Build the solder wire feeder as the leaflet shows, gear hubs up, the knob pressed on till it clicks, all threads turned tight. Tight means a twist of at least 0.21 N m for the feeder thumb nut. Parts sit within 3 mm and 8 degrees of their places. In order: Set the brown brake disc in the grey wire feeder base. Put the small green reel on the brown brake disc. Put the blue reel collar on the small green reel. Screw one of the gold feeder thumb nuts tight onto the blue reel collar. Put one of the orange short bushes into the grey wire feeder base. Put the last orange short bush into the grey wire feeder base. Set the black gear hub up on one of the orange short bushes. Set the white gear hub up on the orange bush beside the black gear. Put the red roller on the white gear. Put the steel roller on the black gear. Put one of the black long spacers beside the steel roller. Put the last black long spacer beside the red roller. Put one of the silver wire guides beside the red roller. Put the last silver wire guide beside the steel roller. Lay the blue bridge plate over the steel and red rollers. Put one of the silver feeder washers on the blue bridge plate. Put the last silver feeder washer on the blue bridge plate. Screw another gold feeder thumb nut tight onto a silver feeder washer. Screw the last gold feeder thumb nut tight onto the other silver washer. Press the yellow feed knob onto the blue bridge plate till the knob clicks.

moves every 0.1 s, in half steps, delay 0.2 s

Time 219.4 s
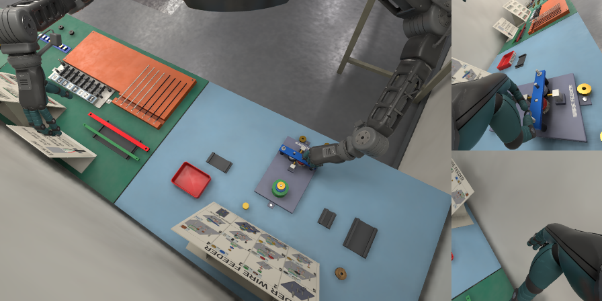C566 R372642343500600499494499400096t515488623i521606624m504606625r487607622e360630450 L556726334497600500600503495003t518467607i519442608m507455564r490458557e621635395

L500512500
L500512502
L500512500
L500514500
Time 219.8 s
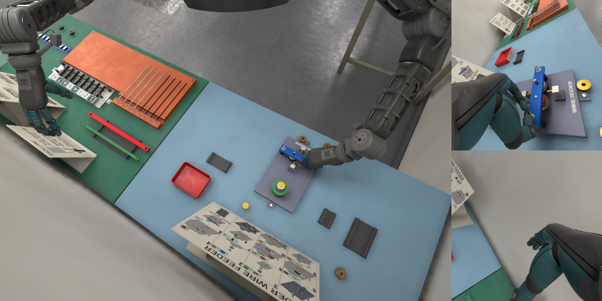C566 R372642343500600499494499400096t515488623i521606624m504606625r487607622e360630449 L556729333499600500600501495003t518467607i519442608m507455564r490458557e620636394

L502514502t500496498
L502514502
L502512500
L502514500
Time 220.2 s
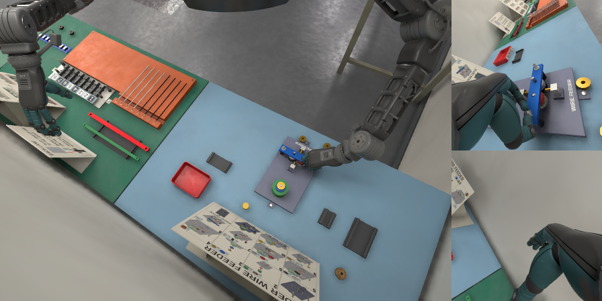C566 R372642343500600499494499400096t515488623i521606624m504606625r487607622e360630450 L556731333499600500600501495003t518467607i519442608m507455564r490458557e620637394

L502512500
hold
L500500500
hold
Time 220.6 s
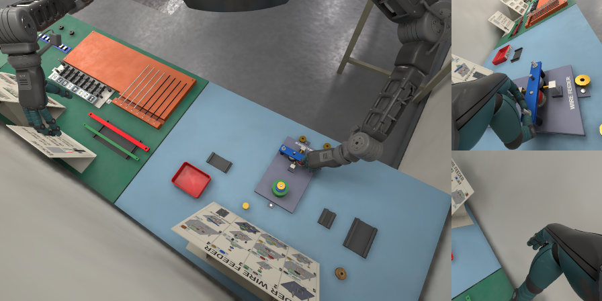C566 R372642343500600499494499400096t515488623i521606624m504606625r487607622e360630450 L556733333499600500600501495003t518467606i519442607m507455564r490458557e619638394

hold
hold
L502500500
hold
Li500504499
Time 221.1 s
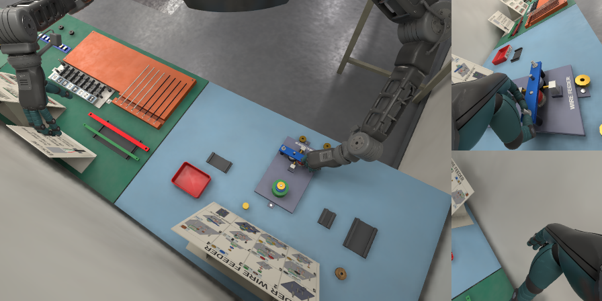C566 R372642343500600499494499400096t515488623i521606624m504606625r487607622e360630450 L556733333499600500600501495003t518467607i519442607m507455564r490458557e619638394

Lt500498499i500502499
L502498500t500501500i500499500
Lt500503500i500497500
L500498500t500505500i500495500
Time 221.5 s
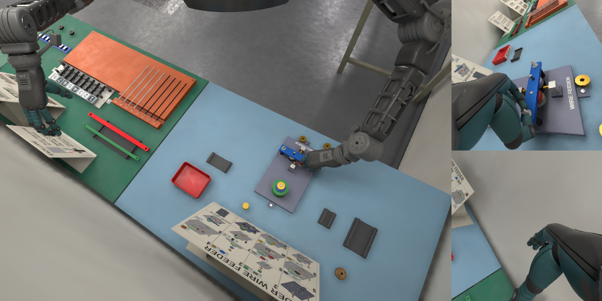C566 R372642343500600499494499400096t515488623i521606624m504606625r487607622e360630450 L556733333499600500600501495003t518467606i518442608m507455564r490458557e619638394

L498480500500502498500t499512500i499486499m500501503r500501503
L498454502t497516506i497477507m500500506r500501505
L503440526499508488500t498518513i497476516m500501507r500501506
L509448565497516478500t499516515m499500506r500501505
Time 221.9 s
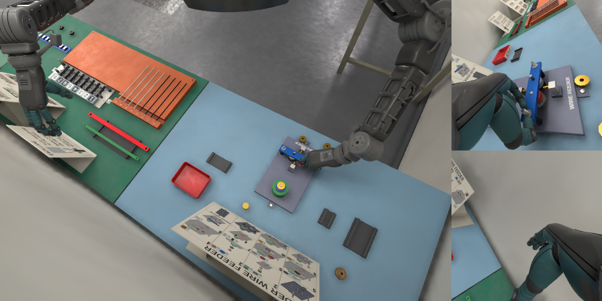C566 R372642343500600499494499400096t515488623i521606624m504606625r487607622e360630450 L556730333500600500600500494017t517476607i518431608m507456566r490459559e620636394

L509474597497522472500
L511504609497522470500t500505504m500500502r500500502
L509530601495522472500r500500501
L508546584495520474500t500501500m500500501
